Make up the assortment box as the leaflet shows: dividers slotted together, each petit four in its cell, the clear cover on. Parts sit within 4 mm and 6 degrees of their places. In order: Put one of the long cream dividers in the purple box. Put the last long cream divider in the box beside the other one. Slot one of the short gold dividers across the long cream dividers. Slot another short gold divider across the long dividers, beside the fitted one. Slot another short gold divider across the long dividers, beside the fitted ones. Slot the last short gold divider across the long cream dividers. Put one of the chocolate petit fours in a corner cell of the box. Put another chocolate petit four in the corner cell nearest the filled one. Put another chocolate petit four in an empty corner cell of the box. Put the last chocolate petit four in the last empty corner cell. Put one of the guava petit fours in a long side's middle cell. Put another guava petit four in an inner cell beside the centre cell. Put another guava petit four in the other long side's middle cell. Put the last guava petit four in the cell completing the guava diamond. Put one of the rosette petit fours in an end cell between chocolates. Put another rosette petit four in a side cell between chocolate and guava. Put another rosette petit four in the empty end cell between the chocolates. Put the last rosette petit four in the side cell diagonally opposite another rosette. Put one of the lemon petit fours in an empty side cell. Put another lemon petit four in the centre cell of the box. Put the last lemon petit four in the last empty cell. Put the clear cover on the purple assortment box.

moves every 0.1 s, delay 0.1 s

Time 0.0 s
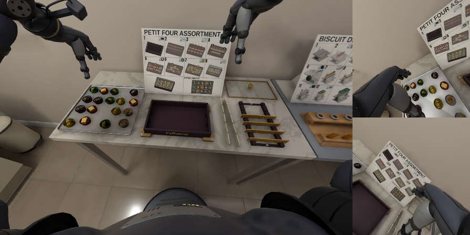C553 R542542341500600500490500600096t515488623i521606624m504606625r487607622l472604602e616524297 L430561351500600500510500401096t515512623i521394624m504394625r487393622l472396602e382553278 E495553

hold
B497500494
B490500479
B482501463
R503499496 L503498497 B479501455
B481501460
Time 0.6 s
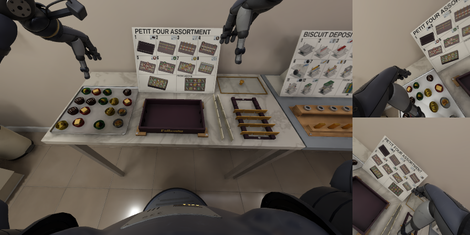C553 R542542341500600500490500600096t515488623i521606624m504606625r487607622l472604602e616524297 L430561351500600500510500400096t515512623i521394624m504394625r487393622l472396602e382553278 E495553

B489500476
hold
R495501505
L497502502
hold
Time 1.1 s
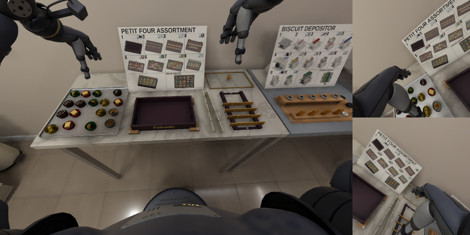C553 R542542341500600500490500600096t515488623i521606624m504606625r487607622l472604602e617524296 L430562351500600500510500401096t515512623i521394624m504394625r487393622l472396602e382553278 E495553

hold
hold
hold
hold
hold
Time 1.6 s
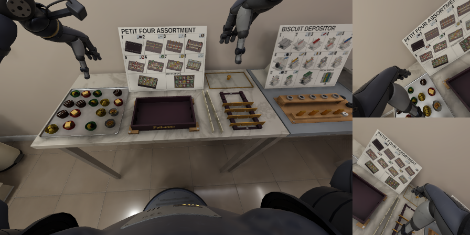C553 R542542341500600500490500600096t515488623i521606624m504606625r487607622l472604602e617524297 L430561351500600500510500400096t515512623i521394624m504394625r487393622l472396602e382553278 E495553

hold
E502498
E513490
E526481
E531477
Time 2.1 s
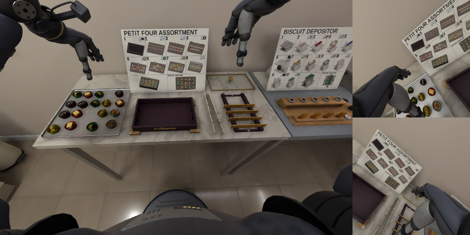C551 R546542339500600500494500600096t515488623i521606624m504606625r487607622l472604602e619525292 L435562353500600500506500400096t515512623i521394624m504394625r487393622l472396602e384554283 E498551

hold
hold
hold
hold
hold
hold
